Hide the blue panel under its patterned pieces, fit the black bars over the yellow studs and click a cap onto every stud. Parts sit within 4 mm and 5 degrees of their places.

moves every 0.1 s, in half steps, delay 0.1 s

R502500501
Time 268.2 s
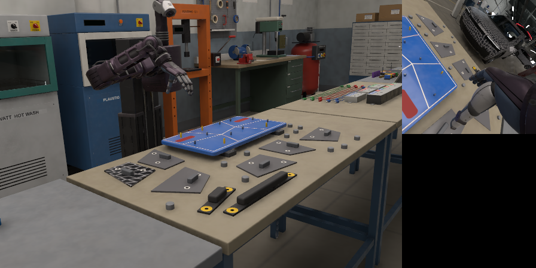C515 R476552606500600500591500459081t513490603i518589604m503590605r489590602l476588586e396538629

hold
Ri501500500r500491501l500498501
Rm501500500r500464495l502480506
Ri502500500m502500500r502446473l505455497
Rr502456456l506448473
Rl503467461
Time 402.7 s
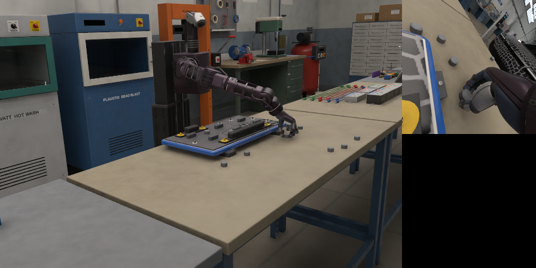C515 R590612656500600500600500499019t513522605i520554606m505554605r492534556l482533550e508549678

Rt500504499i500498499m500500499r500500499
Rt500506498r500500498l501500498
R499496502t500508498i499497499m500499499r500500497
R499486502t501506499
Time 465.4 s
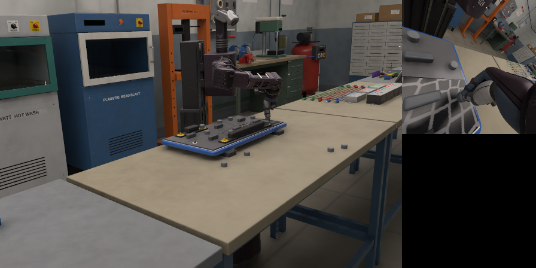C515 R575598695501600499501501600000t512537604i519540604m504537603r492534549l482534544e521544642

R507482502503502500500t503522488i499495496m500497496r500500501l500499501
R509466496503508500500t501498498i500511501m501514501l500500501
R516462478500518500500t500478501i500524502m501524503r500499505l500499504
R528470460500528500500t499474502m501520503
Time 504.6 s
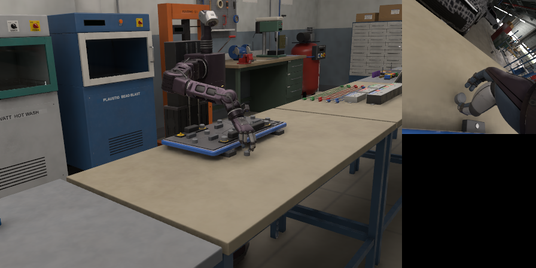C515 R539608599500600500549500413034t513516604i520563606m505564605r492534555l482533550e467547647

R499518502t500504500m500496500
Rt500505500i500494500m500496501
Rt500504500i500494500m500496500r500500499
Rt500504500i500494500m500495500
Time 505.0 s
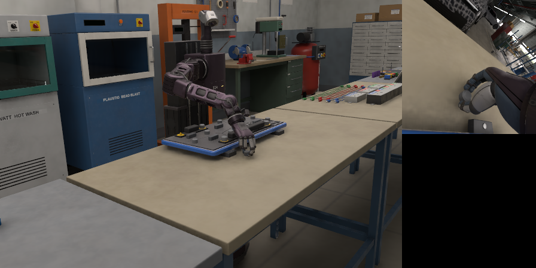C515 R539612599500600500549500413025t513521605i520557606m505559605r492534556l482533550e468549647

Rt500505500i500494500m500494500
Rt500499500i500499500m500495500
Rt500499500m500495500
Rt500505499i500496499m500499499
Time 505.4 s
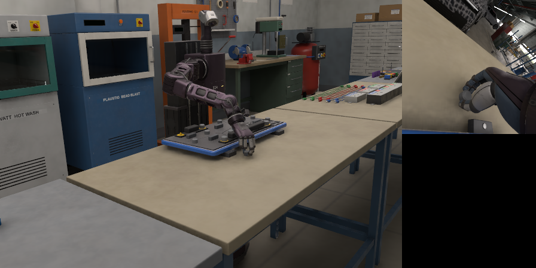C515 R539611599500600500549500413020t513521605i520553606m505554606r492534555l482533550e468549647

Rt500508498i500495499r500500498l500500498
R501496503
R501484503t500506499r500500498l500500498
R500464504t501505499m500498499r500501498l500501498
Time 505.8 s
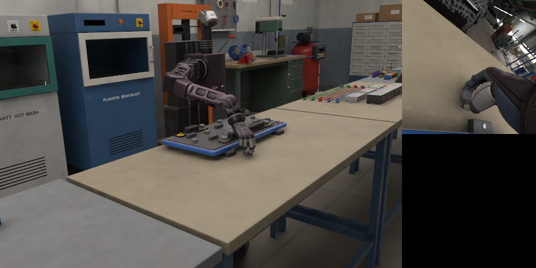C515 R539611599500600500549500413018t512523604i521552606m505555605r492534554l482533548e468549647

R495440507
R487420510
R472418518499498502500
R454430530
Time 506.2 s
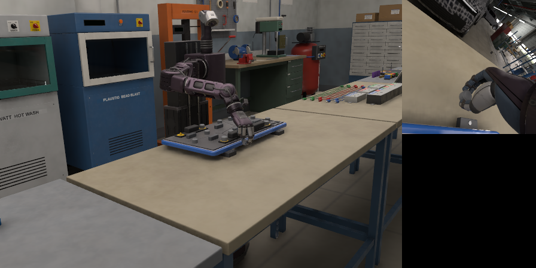C515 R538598600500600500549500413018t512523604i521552606m506554605r492534552l482534547e465546647

R434452541500496500500
R419470550500494500500
R404486558502492501500
R397494564502492501500
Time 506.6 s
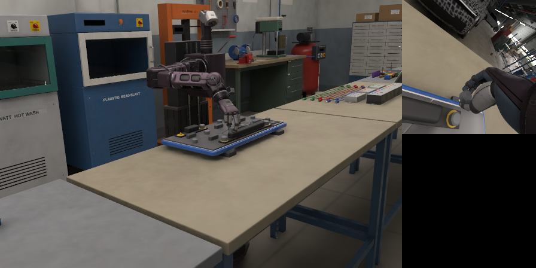C515 R523590608500600499552499415018t512523604i521552606m506554605r492534552l482534547e450543652

R392500566502490501500
R391502568500490500500
R391504568502492501500
R392504566502492501500
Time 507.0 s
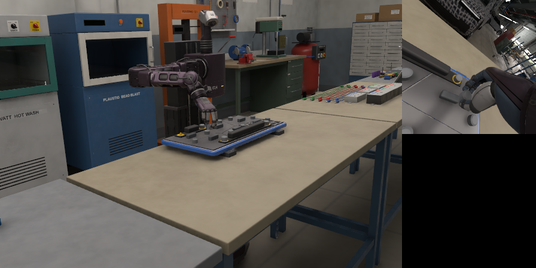C515 R499590623500600499558499419018t512523604i521552606m506554605r492534552l482534547e424543672

R392506566502492501500
R395510565502492501500
R413510554500494500500
R435510539500494500500t502505499m500498500
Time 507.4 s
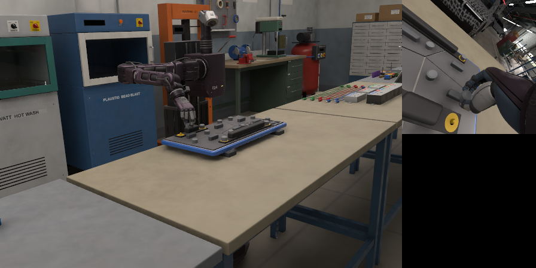C515 R480591634500600499562499421018t512523604i521552606m506554605r492534552l482534547e413542689

R466506522
hold
R502500501502500501500
hold
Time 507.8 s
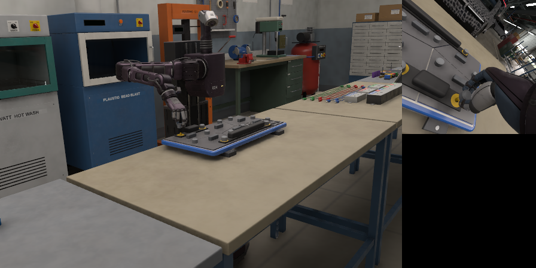C515 R473592638500600499564499423018t514523605i521552606m506554605r492534552l482534547e408540700

hold
R504510500
R503520497
R503526497
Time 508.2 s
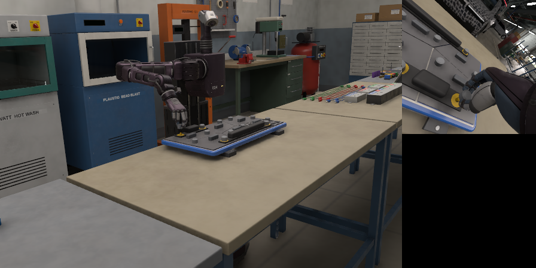C515 R473593638500600500564500423018t514523605i521552606m506554605r492534552l482534547e409540700

R502526501
R502524501
R502522501
R504514502
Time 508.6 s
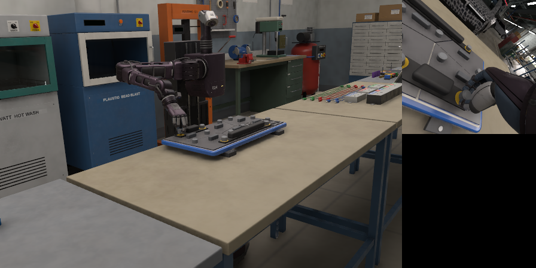C515 R473599638500600500564500423018t514523605i521552606m506554605r492534552l482534547e409541699

hold
R502500501
hold
hold
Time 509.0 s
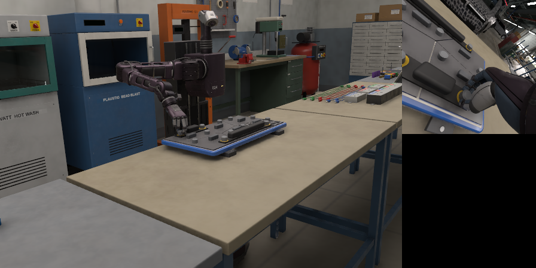C515 R473599638500600500563500423018t514523605i521552606m506554605r492534552l482534547e409541699

Rt499505499
hold
R503502499
hold
hold
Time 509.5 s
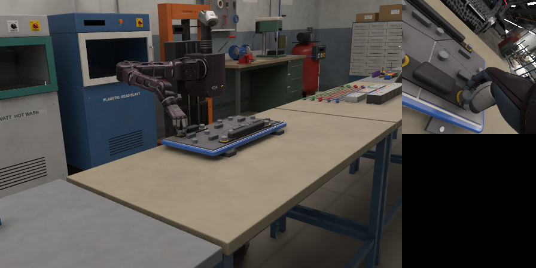C515 R473600638500600500563500423018t513523605i521552606m506554605r492534552l482534547e409541698

Rt500504499i499497499
Rt500501500i500499500m500499500
Rt500499500i500501500m500501500
Rt500497500i500503500m500504500
Rt500495500i500505500m500506500
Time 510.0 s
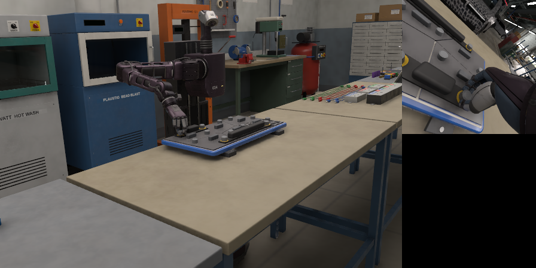C515 R473600638500600500563500423020t513521605i521553606m506554605r492534552l482534547e409541698

Rt500495500i500509499r500500502l500500501
Rt500499500i499506500l500499502
hold
R504496502r500500502l501499502
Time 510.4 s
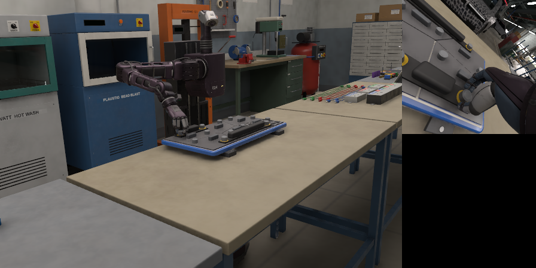C515 R473600638500600500563500423030t513518605i520561606m506560606r492534554l482533548e409541698

R502480501t499501500i500499500
R502468501t499506500i500493500m500494500
R502470501
R502484501t500506500i500493500m500494500
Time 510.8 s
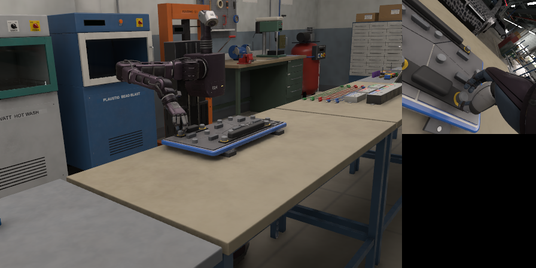C515 R473595638500600500563500423021t512522605i520556606m506556606r492534555l482533550e409539699

R502494501t500505500i500493500m500494500
R502498501t500505500i500493500m500494500
Rt500505500i500493500m500494500e500506500
Rt500505499i500492499m500494499
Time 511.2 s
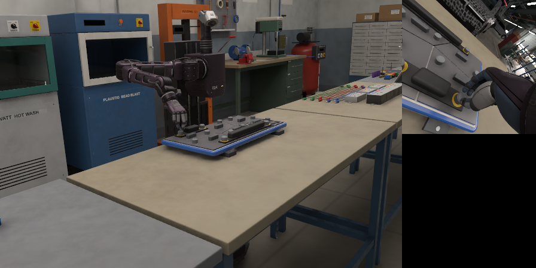C515 R473594638500600500563500423009t513527605i520549606m506550606r492534555l482533550e409539699

R502504501t500505500m500494500
R502506501t500505500m500495500
R504508500t500504500
R504508500t500504500
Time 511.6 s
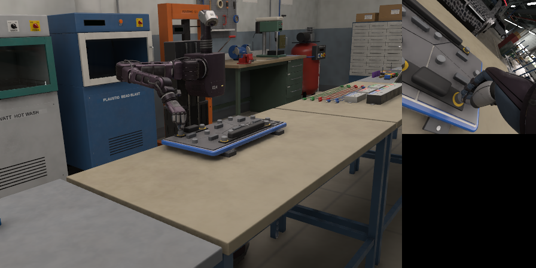C515 R473595638500600500563500423000t513533605i520542605m506543606r492534555l482533550e409540699

R502514501t501510496i499495498m499494497r500500499
R502520501t503523489i497488495m498489493r500500498l500500498
R502526501t505535478i495483491m498483489
R503530497t506536477i494484491m498484489r500500498
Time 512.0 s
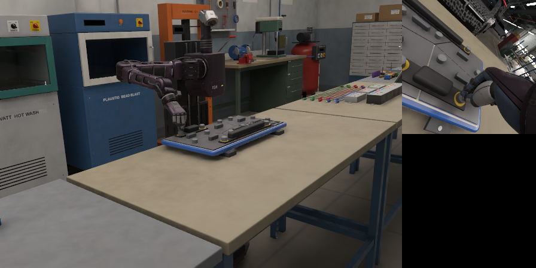C515 R473596639500600499563499423000t513537603i521538604m506539603r492534554l482533548e409540699

R504530495t504528485i495491495m498489493r500500498l501500498
Rt506533478i495486492m498486490r500500498
Rr500500498l501500498
Rr500500498l500500498
Rr500500498
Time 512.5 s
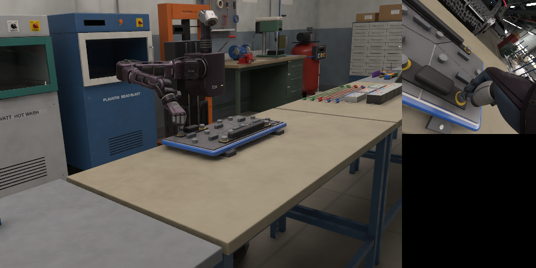C515 R473596639500600499563499423000t512538603i519537604m505539603r492534551l483533546e409540699

R503522493r500500498l500500498
R503506493r500500498
R503488493t505529482i497490494m499490493e500502504
R504466495t502509495i501506501m500506500r500500502l500500501e499496508
R503436503t501481502i502525503m501525503r500500503l500500504e497492512
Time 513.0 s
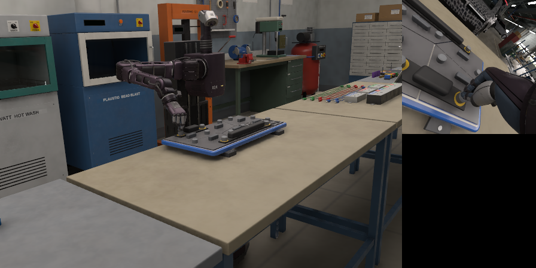C515 R473596638500600500564500423000t512538603i519537604m505539603r492534549l483533544e409540699

R501412507t501469502i502527501m501529502r500500506e498488510
R503400503t500469502i500520500e501484503
R503400499t500482500i499514499m500512500e505484493
R503406499l500500502e504490491
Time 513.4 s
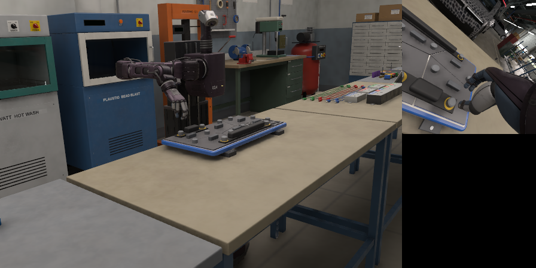C515 R473577638500600500563500423042t513512605i521565606m506568605r492534554l482533548e409537700

R504420500r499500501
R504446502t500499500
R502476501l500500501
hold
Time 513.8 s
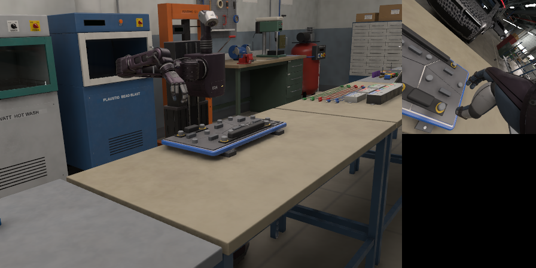C515 R473563638500600500563500423050t513508604i520571605m506571606r491534555l482533550e409535699

hold
hold
hold
hold
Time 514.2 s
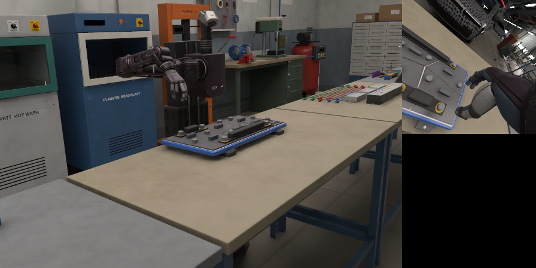C515 R473563638500600500563500423051t513508604i520571605m506571606r491534556l482533550e409535699

hold
hold
hold
hold
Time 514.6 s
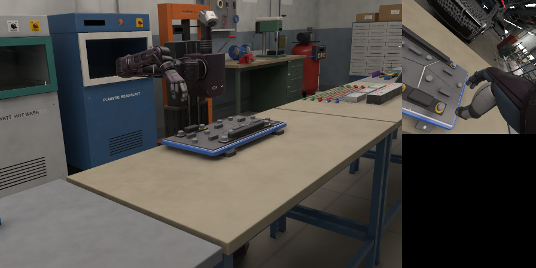C515 R473563638500600500563500423051t513508604i520571605m506571606r491534556l482533550e409535699

done
